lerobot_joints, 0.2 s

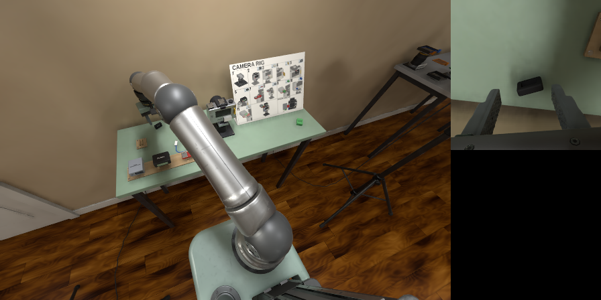R joints -22 54 -5 59 4 59 4, 708 231 75, 13 3 -99, -23 97 0, 58. Torso joints 463. Base. Camera 2 125 665, 55 -21 -81, -35 -94 0
{"j1.pos": -22.0, "j2.pos": 54.5, "j3.pos": -5.5, "j4.pos": 58.9, "j5.pos": 4.0, "j6.pos": 59.0, "j7.pos": 4.1, "grip.pos": 53, "t1.pos": 462.6, "forward.pos": 0.0, "left.pos": 0.0, "turn_left.pos": 0.0}

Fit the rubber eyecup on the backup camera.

{"j1.pos": -22.0, "j2.pos": 56.3, "j3.pos": -5.4, "j4.pos": 57.6, "j5.pos": 4.1, "j6.pos": 58.0, "j7.pos": 4.3, "grip.pos": 53, "t1.pos": 462.7, "forward.pos": 0.1, "left.pos": 0.1, "turn_left.pos": 0.0}
